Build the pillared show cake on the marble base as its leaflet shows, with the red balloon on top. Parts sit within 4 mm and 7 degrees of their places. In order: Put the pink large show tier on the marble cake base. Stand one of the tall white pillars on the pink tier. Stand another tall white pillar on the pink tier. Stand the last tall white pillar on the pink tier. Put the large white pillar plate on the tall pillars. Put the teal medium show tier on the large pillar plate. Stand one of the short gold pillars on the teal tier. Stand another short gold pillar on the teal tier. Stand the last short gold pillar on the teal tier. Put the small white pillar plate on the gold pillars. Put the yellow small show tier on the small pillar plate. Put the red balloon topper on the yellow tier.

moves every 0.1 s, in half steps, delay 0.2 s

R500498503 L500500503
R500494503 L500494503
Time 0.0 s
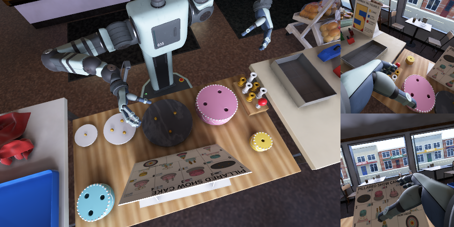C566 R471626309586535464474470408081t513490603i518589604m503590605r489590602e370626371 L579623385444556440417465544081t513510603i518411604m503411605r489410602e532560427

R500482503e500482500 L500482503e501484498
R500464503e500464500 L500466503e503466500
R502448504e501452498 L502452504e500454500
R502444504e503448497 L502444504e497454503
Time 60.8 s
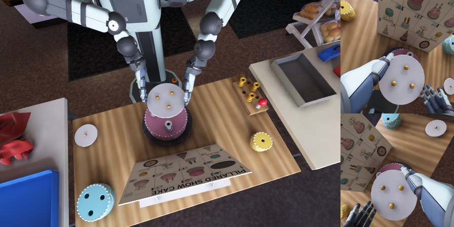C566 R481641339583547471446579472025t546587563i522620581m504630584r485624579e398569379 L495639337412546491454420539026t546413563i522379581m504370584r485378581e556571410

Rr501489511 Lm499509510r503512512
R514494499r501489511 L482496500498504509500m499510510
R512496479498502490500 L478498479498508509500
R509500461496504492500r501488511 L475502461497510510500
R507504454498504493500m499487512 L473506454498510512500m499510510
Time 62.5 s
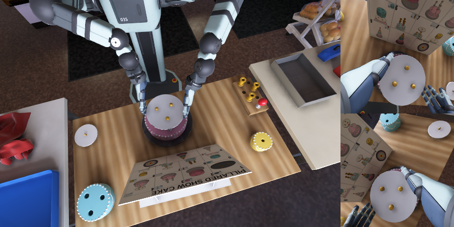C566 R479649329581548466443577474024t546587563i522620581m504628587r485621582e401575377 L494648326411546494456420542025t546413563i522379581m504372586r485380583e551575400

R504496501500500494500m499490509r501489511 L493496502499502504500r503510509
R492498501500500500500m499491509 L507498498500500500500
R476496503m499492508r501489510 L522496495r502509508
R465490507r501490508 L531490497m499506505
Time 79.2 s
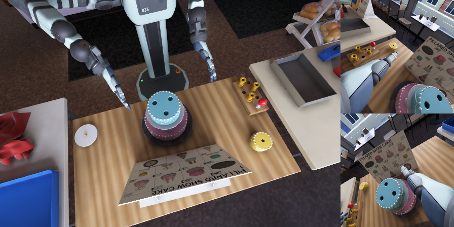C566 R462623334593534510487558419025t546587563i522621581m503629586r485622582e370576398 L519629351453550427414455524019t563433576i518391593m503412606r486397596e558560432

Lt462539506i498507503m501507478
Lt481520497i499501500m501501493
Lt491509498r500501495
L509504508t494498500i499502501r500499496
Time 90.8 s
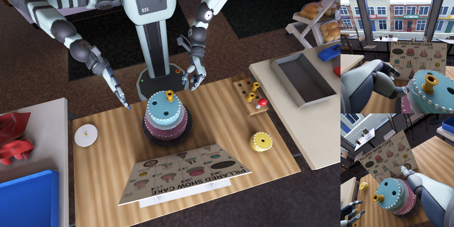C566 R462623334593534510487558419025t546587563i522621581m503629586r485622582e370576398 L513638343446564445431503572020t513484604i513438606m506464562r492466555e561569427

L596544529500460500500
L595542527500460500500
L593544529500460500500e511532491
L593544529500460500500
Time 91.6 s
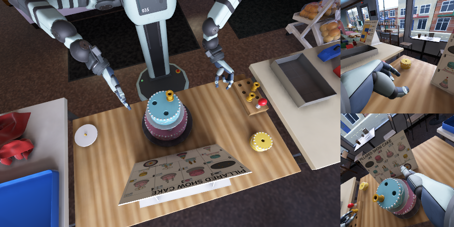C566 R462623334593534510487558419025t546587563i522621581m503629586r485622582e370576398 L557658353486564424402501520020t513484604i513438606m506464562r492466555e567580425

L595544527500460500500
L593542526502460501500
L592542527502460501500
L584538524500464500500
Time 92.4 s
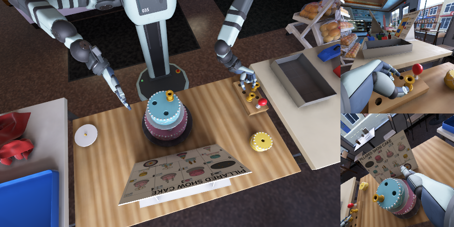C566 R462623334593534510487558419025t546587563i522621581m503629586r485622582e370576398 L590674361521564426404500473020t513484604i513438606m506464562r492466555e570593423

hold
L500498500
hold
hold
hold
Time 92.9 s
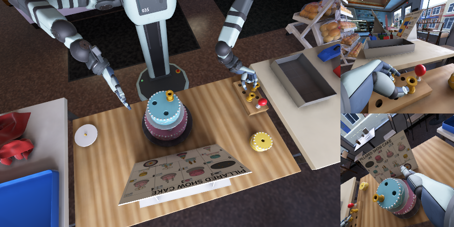C566 R462623334593534510487558419025t546587563i522621581m503629586r485622582e370576398 L592674361522564427404500471020t513484604i513438606m506464562r492466555e570594423

hold
L497498503
L496498502e503508500
hold
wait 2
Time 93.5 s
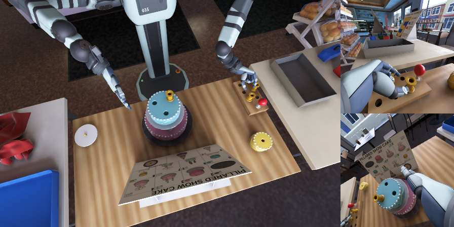C566 R462623334593534510487558419025t546587563i522621581m503629586r485622582e370576398 L591674361522564426404500471020t513484604i513438606m506464562r492466555e571595423

hold
L510516488
L519532471
L520540464
L514540468t500498500i500503500
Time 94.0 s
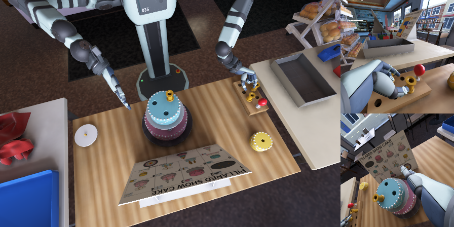C566 R462623334593534510487558419025t546587563i522621581m503629586r485622582e370576398 L592677359522564427404500471020t513484604i513438606m506464562r492466555e570597422

L507528480t500495500i500506500
L503514490t500495500i500506500
Lt500496500i500506500
Lt500496500i500506500
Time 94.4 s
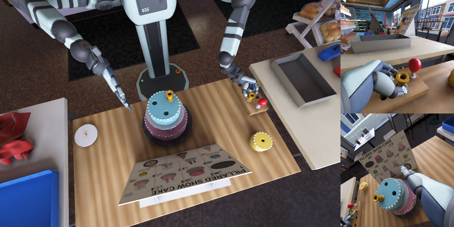C566 R462623334593534510487558419025t546587563i522621581m503629586r485622582e370576398 L595684353522564427404500471015t513481604i513442606m506464562r492466555e567602419

Lt500496500i500506500
Lt500496500i501507500
Lt500497499i501505498
Lt501492498i502509497m500500498r500500498
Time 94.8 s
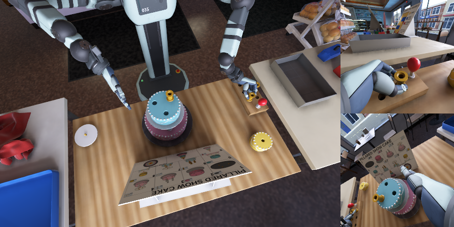C566 R462623334593534510487558419025t546587563i522621581m503629586r485622582e370576398 L595684353522564426404500471009t513477605i513448606m506464562r492466555e567602419

Lt501487496i502513495m500500497
Lr500500497
L499494502m500500497
L499470502t501489497i501511496r500500498
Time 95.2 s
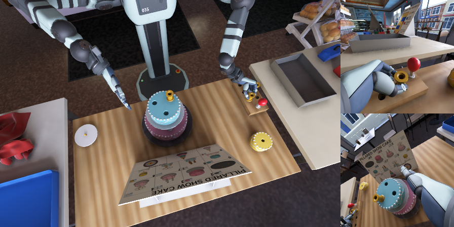C566 R462623334593534510487558419025t546587563i522621581m503629586r485622582e370576398 L595684353522564426404500471008t513477604i513449606m506464560r492466553e567602419

L497444500t501490498i501510497m500500497r500500498
L485426496499502502500t501491498i502509497r500500498
L469422490499506502500m500500497r500500498
L450434484500518500500t501492498r500500498
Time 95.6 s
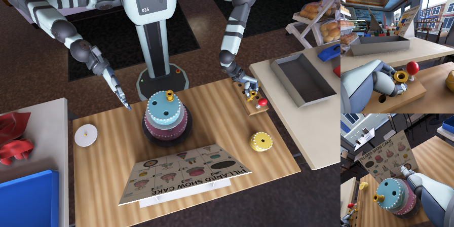C566 R462623334593534510487558419025t546587563i522621581m503629586r485622582e370576398 L595678352522564426404500471008t513477604i513449605m506464557r492466551e568599420

L437450479500532500500i501508497r500499498
L433460477500538500500i500508498m500499499
L432462475500540500500
L431462476500540500500r500499500
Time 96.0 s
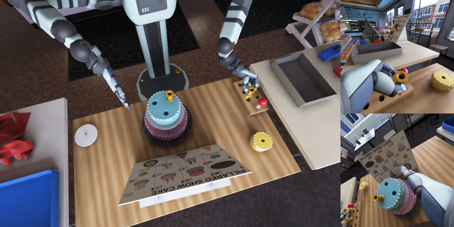C566 R462623334593534510487558419025t546587563i522621581m503629586r485622582e370576398 L583664348510564424401500487008t513477604i514449605m506463554r492465548e569586424

L431462476499540502500
L431462476499540502500
L432460475500540500500
L432460475500540500500
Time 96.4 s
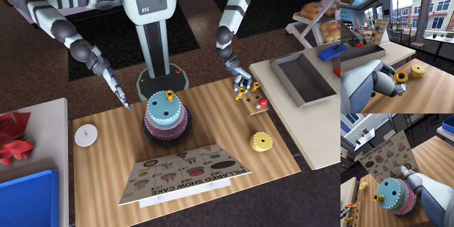C566 R462623334593534510487558419025t546587563i522621581m503629586r485622582e370576398 L570657344491564424401500512009t513477604i513449606m506463554r492464548e569580427

L431462473499540502500
L431462473499540502500
L431460473499540502500
L432460475500540500500
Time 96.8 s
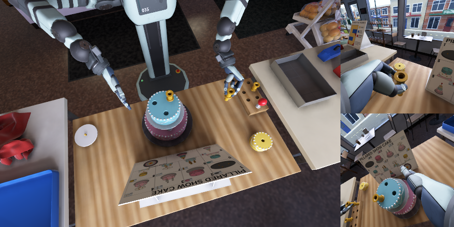C566 R462623334593534510487558419025t546587563i522621581m503629586r485622582e370576398 L555650338470564429408500540009t513477604i513449606m506463554r492464548e569575430

L431460473500540500500
L431462473500540500500
L431462473499540502500
L429460472500540503500
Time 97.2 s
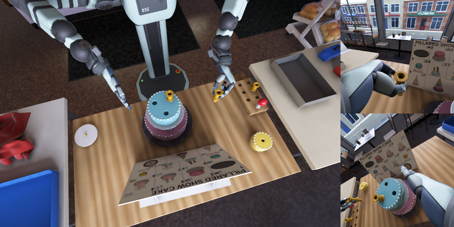C566 R462623334593534510487558419025t546587563i522621581m503629586r485622582e370576398 L538641332449564443425500567009t513477604i513449606m506463554r492464548e567571430

L429462472502538501500
L431466473500538500500
L428468471499540502500
L428472471499540502500
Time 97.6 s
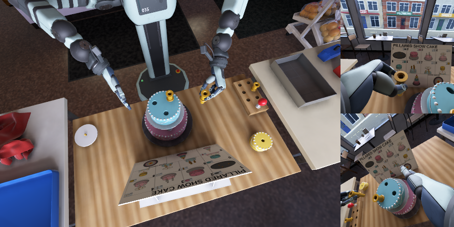C566 R462623334593534510487558419025t546587563i522621581m503629586r485622582e370576398 L522633327435564460447500585009t513477604i513449606m506463554r492464548e562570426

L424478470500540500500
L424488470500538500500
L422498468500538500500
L427508472499536502500
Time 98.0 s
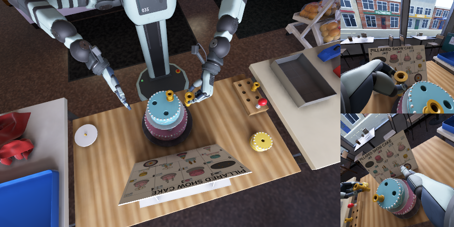C566 R462623334593534510487558419025t546587563i522621581m503629586r485622582e370576398 L506628321426564480474500597009t513477604i513449606m506463554r492464548e554575418

L435512474499532502500
L458510485499522502500
L481504495500510500500
hold
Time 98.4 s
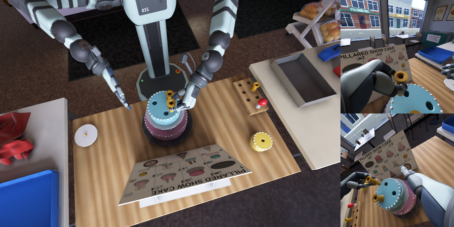C566 R462623334593534510487558419025t546587563i522621581m503629586r485622582e370576398 L492630316423564498497500600009t513477604i513449606m506463554r492464548e546583410

L502498504
hold
hold
hold
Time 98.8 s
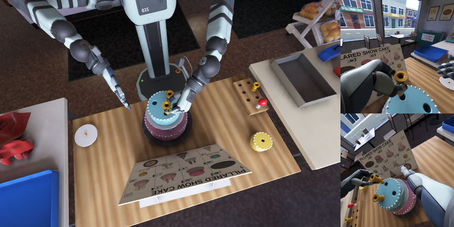C566 R462623334593534510487558419025t546587563i522621581m503629586r485622582e370576398 L490630315423564501502500600009t513477604i513449606m506463554r492464548e543585409

hold
hold
L503498505
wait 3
L491512511494502498500
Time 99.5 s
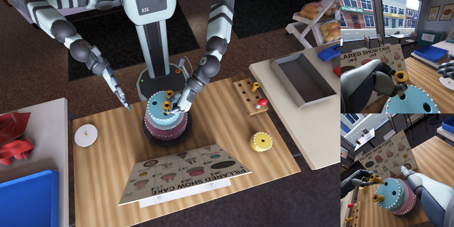C566 R462623334593534510487558419025t546587563i522621581m503629586r485622582e370576398 L490630315423564501501500600009t513477604i513449606m506463554r492464548e544585409

L483526517490502494500
L486540514
L495544506
L500540503
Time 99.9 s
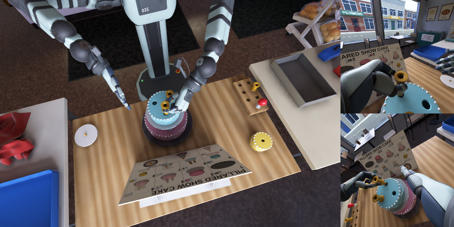C566 R462623334593534510487558419025t546587563i522621581m503629586r485622582e370576398 L487635317425566499502504600009t513477604i513449606m506463554r492464548e544585409

L503526503
L502514504
hold
hold
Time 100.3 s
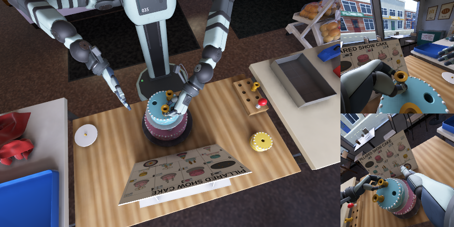C566 R462623334593534510487558419025t546587563i522621581m503629586r485622582e370576398 L487642316425566499502504600009t513477604i513449606m506463554r492464548e544589408

hold
hold
Rt509493504i498496505m500494506r500498502
Rt519472517i495487513m499460520r500483513
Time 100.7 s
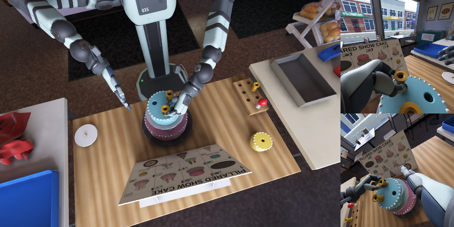C566 R462623334593534510487558419025t546587563i522621581m503629586r485622582e370576398 L487642316425566499502504600008t513477604i513449606m506463554r492464548e544589408

Rt512447532i493477519m500422506r503439516
Rt483429537i493474517m502421472r506418487
Rt451428525i495481510m502452461r505438462
Ri498490504r503474459
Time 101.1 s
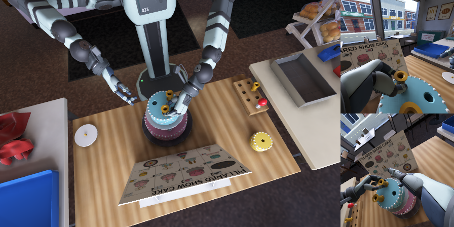C566 R462623334593534510487558419021t564551586i516603597m503566602r487578600e370576398 L487642316425566499502504600008t513477604i513449606m506463554r492464548e544589408

Rt472475499
Rt489490497m501499495
Rm501500496
Rm500500497
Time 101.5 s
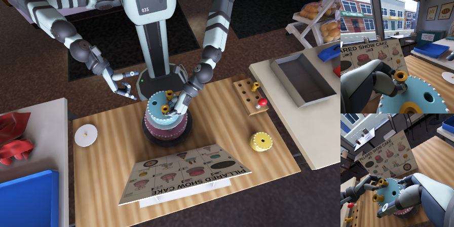C566 R462623334593534510487558419058t515491604i513586605m505536566r491534556e370576398 L487642316425566499502504600008t513477604i513449606m506463554r492464548e544589408

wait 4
Lt500496500i500504499
Lt499500500i500501500
Lt500501500i500499500
hold
Lt500501500i500499500
Lt500501500
Lt500505500i499495499
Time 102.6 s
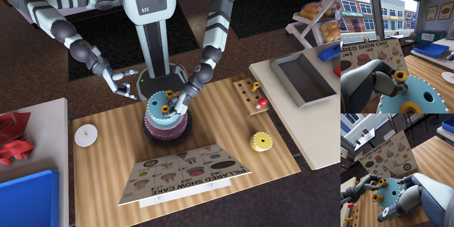C566 R462623334593534510487558419059t513489603i513586605m505536563r491533556e370576398 L487642317425566499502504600011t513478604i513447606m506463554r492464548e544589408

Lt500504500i500494499m500502503r500501504
Lt500502500m500502504
Li500498500m500500506r500501505
Rt500509502i500496501 L510496503t500502500i500497500m499499505r500501504
Rt500512502i500493501 L522494505i500497500m499499504
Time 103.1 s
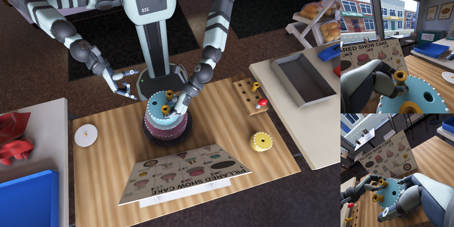C566 R462623334593534510487558419060t513489603i513586605m505536563r491533556e370576398 L487642317425566499502504600016t513482604i513442605m506464556r492465551e544589408

Rt500514501i500491500 L533482507i500497500
Rt500512500i500494499 L536460507r500500501
Rt500510499i500496498 L540444515496500499500
Rt500510500i500495499 L544438532488502498500
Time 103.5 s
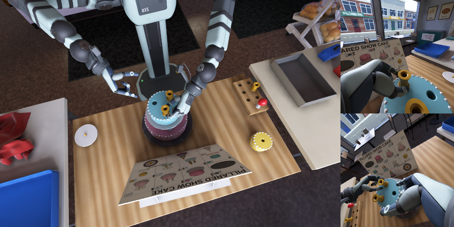C566 R462623334593534510487558419041t513502605i513575607m505536563r491533556e370576398 L492640317425566499502504600020t513483604i513438605m505463562r492466555e547587409

Rt500505500i500493500 L547442547480506496500
Rt500504500i500495500 L548450558471510494500e561466551
Ri500495500 L545458564465512492500
Rt500503500i500495500 L544460566462514492500
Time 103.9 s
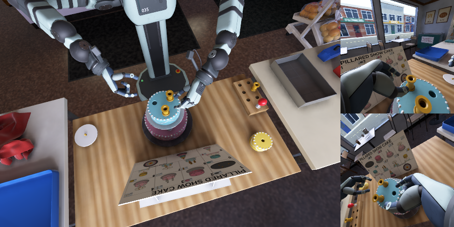C566 R462623334593534510487558419028t513512604i513568605m505536563r491533556e370576398 L501628323426567494505514599021t513484604i513438605m505463562r492466555e557577419

Rt500499500i500499500 L543460564464514493500
Rt500505499i500495499m500500499r500500499 L544460563464512493500
Rt500501500i500498500r501500500 L544460566464512493500
Rt500501500 L543462564465514492500
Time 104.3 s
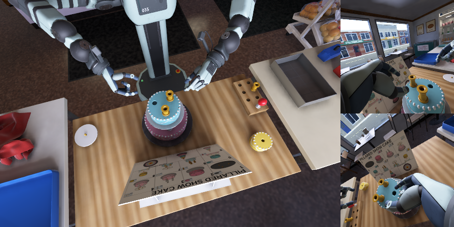C566 R462623334593534510487558419024t513514604i513564605m505536563r491534555e370576398 L511620336429568482515540591021t513484604i513438605m505463562r492466555e569572432

Rt500505500i500494500m500500499r500500499 L542462562465514492500
Rt500501500i500498500m500500501r499500500 L541464558467512493500
Ri500501500 L530472546475508495500
Rr500500501 L515486526487504497500
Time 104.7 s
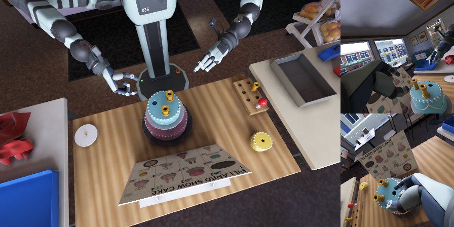C566 R462623334593534510487558419019t513517604i513561605m505536562r492534555e370576398 L519613347431566472524558578021t513484604i513438605m505463562r492466555e576572441

hold
L499498502
hold
L500498503
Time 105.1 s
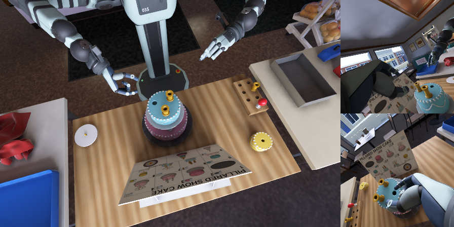C566 R462623334593534510487558419020t513517604i513562605m505536563r491533556e370576398 L523609353431564466528566570021t513484604i513438605m505463562r492466555e579572447

hold
hold
B500501501
B504508510
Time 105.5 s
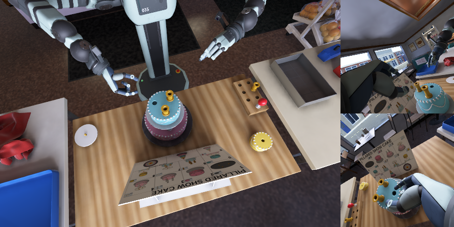C566 R462623334593534510487558419020t513517604i513562605m505536563r492534556e370576398 L523609353431564467528566570021t513484604i513438605m505463562r492466555e579572448

B510521526
B516536544
B520546557
B522551562
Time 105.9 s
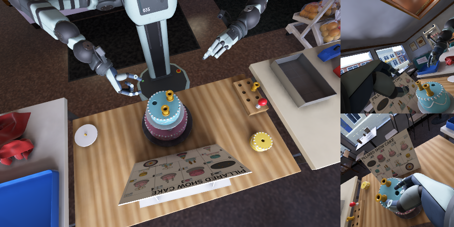C566 R473623333593534514491558419020t513517604i513562605m505536563r492534556e384576390 L532608355433565463525566571021t513484604i513438605m505463562r492466555e590572454

B522549560
B519542552
B512528536
B506514518
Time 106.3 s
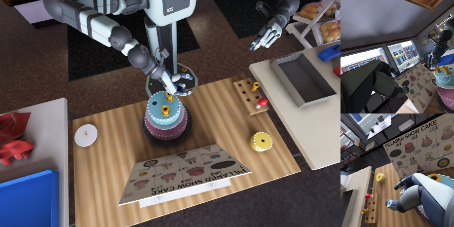C566 R524623335589535530505558418020t513517604i513562605m505536563r492534556e421576376 L579610366440564452511566574021t513484604i513438605m505463562r492466555e613572474

hold
hold
hold
hold
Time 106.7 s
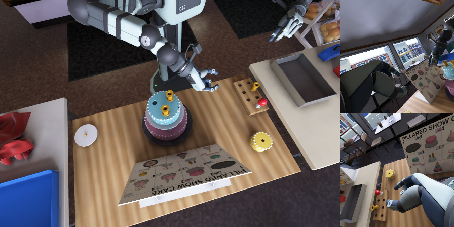C566 R534623337587534534509558419020t513517604i513562605m505536563r492534556e428576375 L588609371443564449508566575021t513484604i513438605m505463562r492466555e617572478

L510502503499500502500
hold
hold
hold
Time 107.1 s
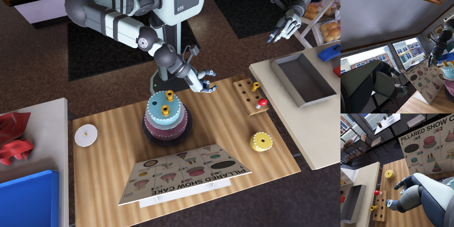C566 R534623337587535534509558419020t513517604i513562605m505536563r492534556e428576374 L588609371442564450508566575021t513484604i513438605m505463562r492466555e617572477

hold
hold
R524518512493496502500
R548538524486494501500
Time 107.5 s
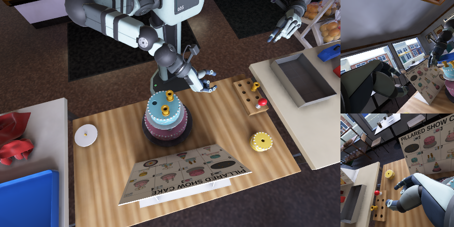C566 R534623337587534534509558419020t513517604i513562605m505536563r492534556e428576374 L588609371442564449509566574021t513484604i513438605m505463562r492466555e617572477

R568556534479490503500
R577562536476490503500
R584568539475488502500
R585570542475488502500
